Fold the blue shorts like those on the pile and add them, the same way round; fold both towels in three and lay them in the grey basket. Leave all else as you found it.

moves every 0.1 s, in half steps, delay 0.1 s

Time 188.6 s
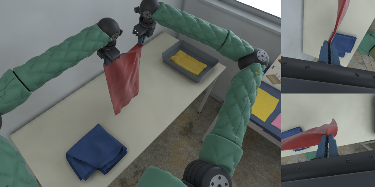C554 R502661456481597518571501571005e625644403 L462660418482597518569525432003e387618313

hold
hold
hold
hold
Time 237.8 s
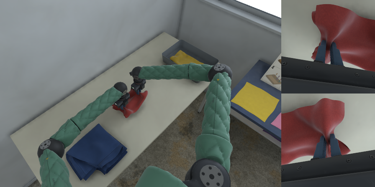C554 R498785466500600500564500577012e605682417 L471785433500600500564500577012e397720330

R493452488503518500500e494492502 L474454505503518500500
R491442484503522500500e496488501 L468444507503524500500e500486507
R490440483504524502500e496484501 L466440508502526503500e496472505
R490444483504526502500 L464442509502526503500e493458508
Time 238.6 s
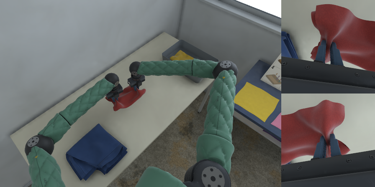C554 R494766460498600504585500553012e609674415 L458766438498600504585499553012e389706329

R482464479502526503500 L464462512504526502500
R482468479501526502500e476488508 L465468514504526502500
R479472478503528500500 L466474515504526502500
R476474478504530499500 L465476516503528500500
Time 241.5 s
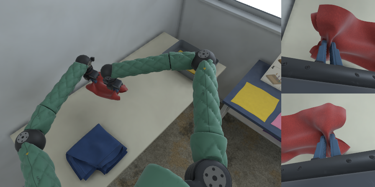C554 R463747444508599515589500455011e583664425 L425748463508598516589500455010e387694332

B509472491
R499494496 B510468490
L498494497500502500500 B511463488
L500496497 B512459486
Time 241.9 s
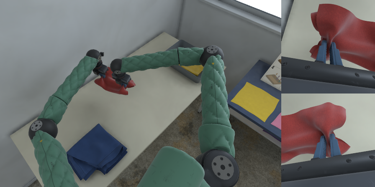C554 R476748455508599515588500452011e595664433 L439748476509598515588500452010e397694345

B513458485
B514454484
B515451484
B516449483
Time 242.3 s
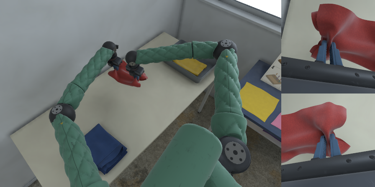C554 R498748472509599515586500448011e615664445 L461748494509599515585500448010e414694366

B515448483
B516446482
B516446482
B516446481
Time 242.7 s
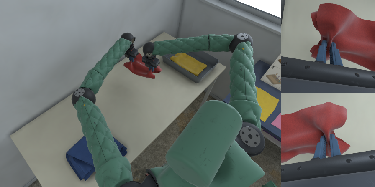C554 R525748492510599514583500444011e641664458 L489748516510598514583500444010e435694390

B516446482
B517445482
B516448482
B515449482
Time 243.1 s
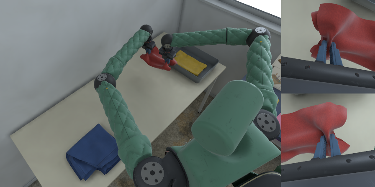C554 R554748511510599514580500439011e668664471 L520748537511599514579500439010e459694414

B515451484
B514452484
B514455485
B513458486
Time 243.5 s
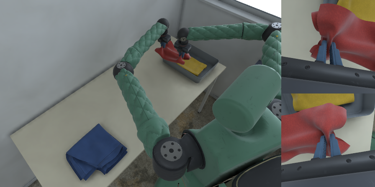C554 R582748526511599513576500435011e693664481 L549748554511598513576500435010e481694434

B511461487
B511465488
B510469489
B508474491
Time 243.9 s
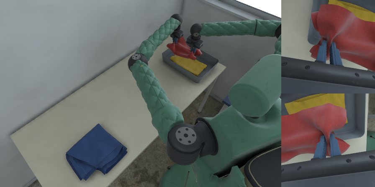C554 R604748538511599513574500432011e714664488 L573748567512599513574500432010e500694450

B507477493
B505482494
B504487496
B503492497
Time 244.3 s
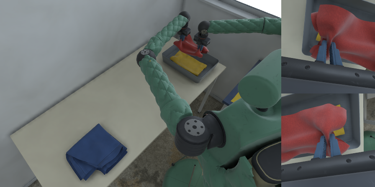C554 R617748544512599512572500431011e726664492 L587748574512599512572500431010e511694458

hold
hold
hold
hold
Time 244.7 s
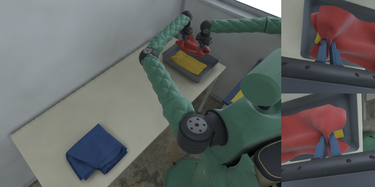C554 R620748546512599512572500430011e728664492 L590748575512598512572500430010e513694460

hold
hold
hold
hold
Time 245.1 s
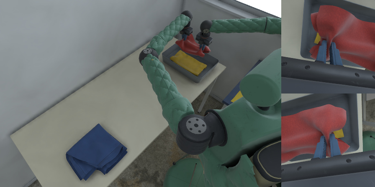C554 R620748546512599512572500430011e729664492 L590748575512598512572500430010e514694461

hold
R500504497 L500504497
R504514499 L506512498
R510524503 L510524500
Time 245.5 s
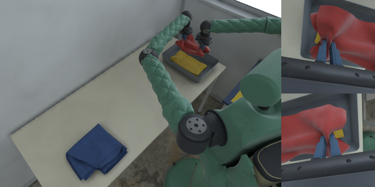C554 R620748545512599512572500430011e728665492 L590748575512598512572500430010e514694460

R510530503 L512530503
R511534502 L512534503
R508532501 L510530503
R506532501e486520508 L506532501
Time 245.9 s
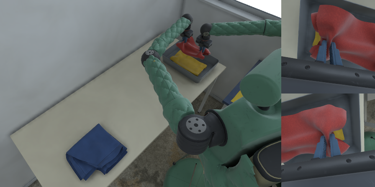C554 R623755547512599512572500430011e729668492 L592755576512599512572500430010e518698461

R504534499502502499500 L507532500
R506534501 L506532501502502499500
R507534502500502500500 L507534502
R507534502 L506534501e542518509
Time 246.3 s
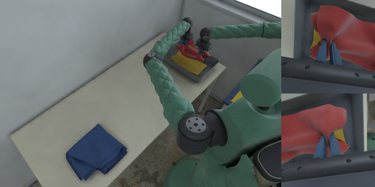C554 R624763547512598513571500430011e729672493 L594763577513598512571500430010e520702461

R504534502 L506534501
R503534500 L501532502501500502500
R503534500e482520509 L503536500
R503536500 L503534500
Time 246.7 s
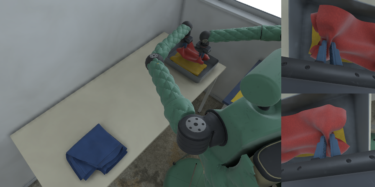C554 R626772549512599512571500430011e729676493 L595772578512598512571500430010e524705462

R500534500 L502534499
R499534496498502501500 L498532494
R494530492 L493530490497502502500
R486528485498500504500 L484528485496500505500
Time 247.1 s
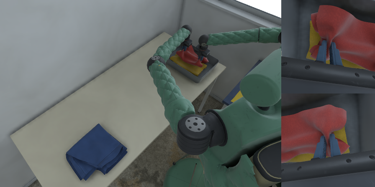C554 R626780549512599512571500430011e727679494 L596780579512598512571500430010e526710461

R482526479496500505500 L482528479496500505500
R479526476495502504500 L478528477495500504500
R478528477494502505500e473526510 L480526477495500504500
R480532480492500509500e482530506 L482530479492502509500
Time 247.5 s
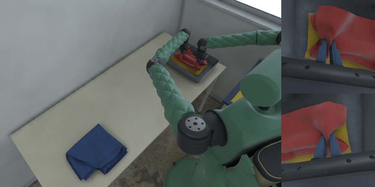C554 R623787545509599509571500430011e726683494 L592787575509599509571500430010e525713460

R485530484490500513500e490530503 L485530484488502511500
R493526488490502510500e491532502 L492524486488500511500
R496518491492502509500 L494516489493500510500
R495508494 L492508493
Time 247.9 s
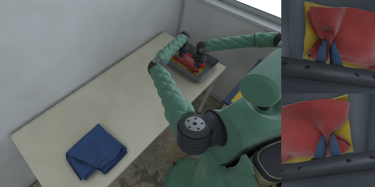C554 R620794542502600502571500430011e725688494 L590794572502600501571499430010e528715460

hold
hold
hold
R499502496
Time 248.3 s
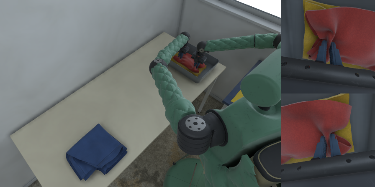C554 R619795542500600501571501429011e725689494 L589795572500600500571500429010e529715461

R501498494 L498496497
R501490494 L499490498
R500482497497500500500 L499482498498500501500
R502472499 L500472500
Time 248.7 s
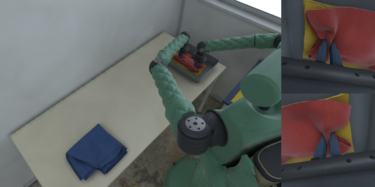C554 R619794542500600501571501429011e726689494 L589794572500600500571500429010e529714461

R503464500498500501500 L501462502500500503500
R503460500497500502500 L503460500498500504500e541478512
R503460500497500502500 L504460499
R504460502e498490501 L503460500498500501500
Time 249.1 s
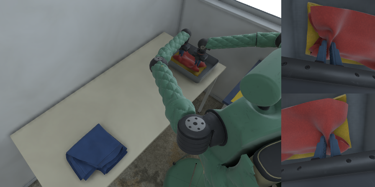C554 R620788543499600498571500430011e728687493 L589788572498600499571500430010e530710462

R504462502498500501500e498488501 L503462500497500502500
R502462503497500502500 L503462500
R504462505495502504500 L504462502497500502500
R505462504495502504500 L505462504495500504500
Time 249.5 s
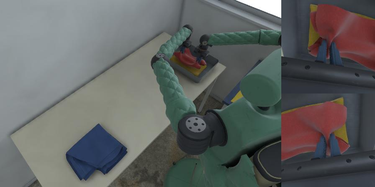C554 R621780544497600497571500430011e730683492 L590780573497600497571500430010e532706463

R507464502497500502500 L507462502496502505500
R508464504498500504500 L507462502498502504500
R505466504498500504500 L504466502497500502500
R502472503497500502500 L503472500
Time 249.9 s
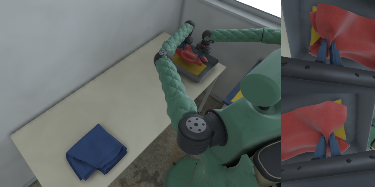C554 R622773545494600494571500430011e733681491 L592773575494600494571500429010e537702465

R501480502 L502480499500500503500
hold
L499496496500500500500
L498496497
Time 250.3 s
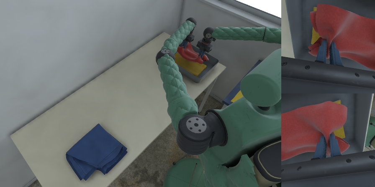C554 R623769546493599493571500430011e734680490 L593769576492599493571500430010e539700466

hold
L499496496
hold
hold
R500494497 L499496496
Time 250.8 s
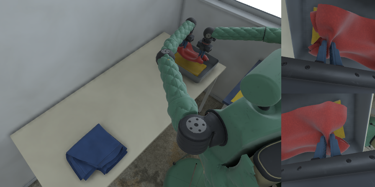C554 R623769546493599493571500430011e734680490 L593769576493599493571500430010e539700466

L501496494
hold
hold
hold
R495498496 L494496495 B500499499
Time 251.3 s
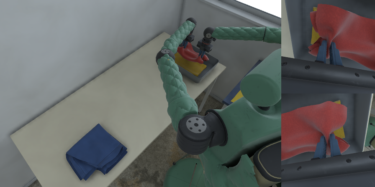C554 R623769546493599493571500430011e734680490 L593769575493599493571500430010e539700466

R490498493e478502511 L488496491 B501497498
R483496488 L482496486 B503495498
R476496485 L475498484500498500500 B504493497
R470498483500498500500 L468498481e492504499 B505491495
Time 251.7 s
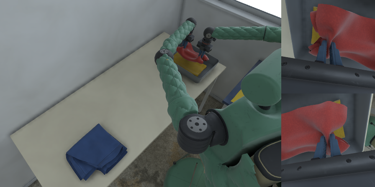C554 R623769546493599493571500430011e735679491 L592769575493599493571500430010e537700466

R468498481 L465496476500498500500e480500497 B506490494
R464496479500498500500 L462494476500498500500 B506488494
R458496474 L454496472500498500500 B507487494
R458496474500498500500 L456496471499498498500 B507487494
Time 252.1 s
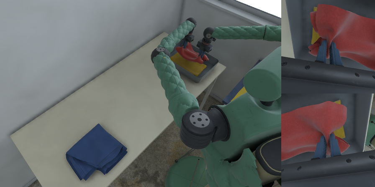C554 R623769546493599493571500430011e737679495 L593769576492599493571500430010e532699469

R456496475500496500500 L454496472499498498500 B507486493
R456496475e459504518 L456496471500496500500 B507486493
R460496477500498500500 L460496473 B507488493
R464494479 L462496476500498500500 B506489494
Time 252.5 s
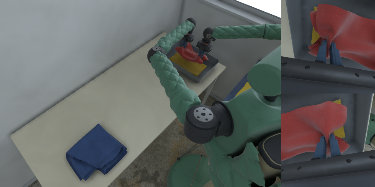C554 R623769546493599493571500430011e738679500 L592769575493599493571500430010e527700472

R468496481500498500500 L464496479 B505490495
R472496483 L470494480500498500500 B505491496
R480496487 L478496484 B504493496
R486496491 L486498491 B502495498
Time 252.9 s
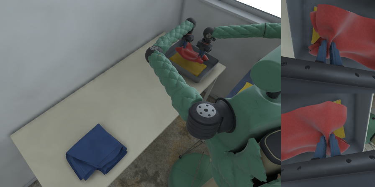C554 R623769546493599493571500430011e740680504 L592769575493600493571500430010e523701474

R492496493 L491496494
R496496495500500500500
hold
hold
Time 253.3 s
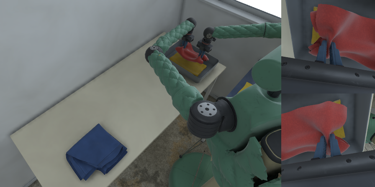C554 R623769546493599493571500430011e741680505 L592769575493599493571500430010e523701475

hold
hold
L498496497
hold
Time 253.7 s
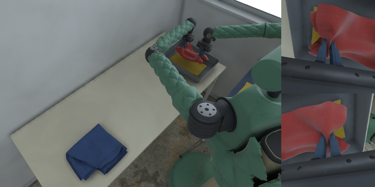C554 R623769546493599492571500430011e741680505 L592769575493599493571500430010e523701475

hold
hold
L500498497
R502502499498500501500 L502502499498500501500
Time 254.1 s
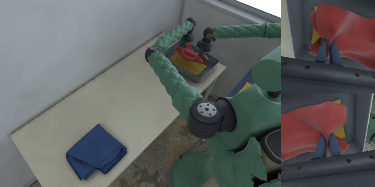C554 R623769546493599493571500430011e741680505 L592769575493599493571500430010e523701475

R503510500495500504500 L503510500495500504500
R503518500495502506500 L504518502493500508500
R503524500493502508500 L506524501493500508500
R502526499492500509500 L502524499492500509500
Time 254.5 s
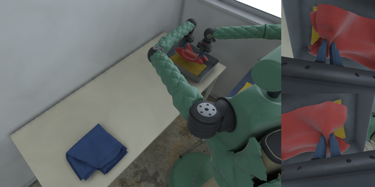C554 R623772546489599489571500429011e742682504 L593773576489599489571500430010e527702476

R498524497492500509500 L498522497492502509500
R496524495492500509500 L499522496492502509500
R496520495493502508500 L496522495493500508500
R494520492 L494520492
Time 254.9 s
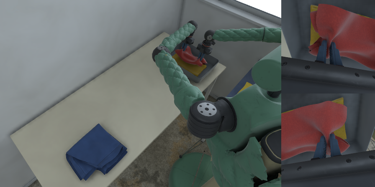C554 R623778546483597483571500430011e743688504 L593778576483597483571500429010e534704478

R492520489498500501500e482518506 L489520488
R486520485e474518509 L485520484500500500500
R484520482e476520508 L484520482
R486522485502500499500e476520508 L488520484502500499500
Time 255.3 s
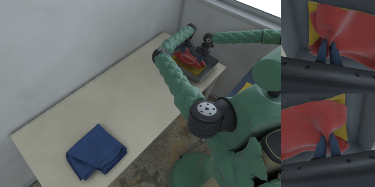C554 R621784544482597481571500430011e742691504 L591784574482597482571500430010e534707477

R490524490505500496500 L492522489503500498500
R494524492506500495500 L494526492505500494500
R498524494508500491500 L496526495508500491500
R499522496512500489500 L498522497512500489500e495522494
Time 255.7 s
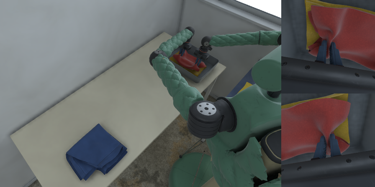C554 R620790542485598485571500430011e739693505 L589790572485598485571500430010e530710475

R498518497513500488500 L500518497513500488500e490522490
R499516498515500486500 L500516497514500485500e485524486
R500514500516502485500 L502516499515502484500
R503510500513502488500 L500508500513500488500
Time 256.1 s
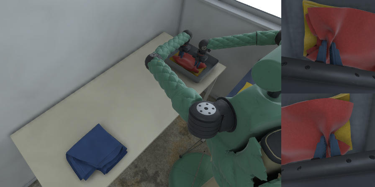C554 R620794542494600495571500430011e735692507 L589794572494600494571500430010e523714472

R501508502508500491500 L502508499508500491500
L499504498504500495500
R502504499503500498500 L500502497
L500500497
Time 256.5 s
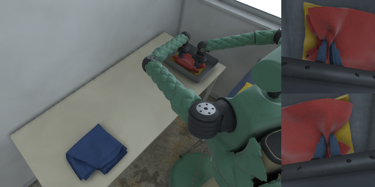C554 R620795543499600500571500430011e732691508 L590795573500600500571500430010e519716470

hold
R499502498500500500505 L499498498500502500507
R502502496 L497500500
R504504495500500500510 L496500501500500500510
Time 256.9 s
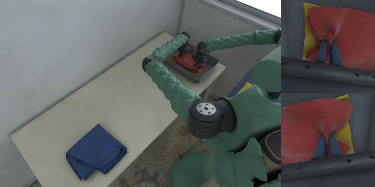C554 R620795543499600500571500430012e732690508 L590795573500600500571500429010e519716470

R505504494500500500503 L494500502500500500504
R504500492 L494500502
R506500491 L493500500
R506500491499500498512 L493498500500500500513
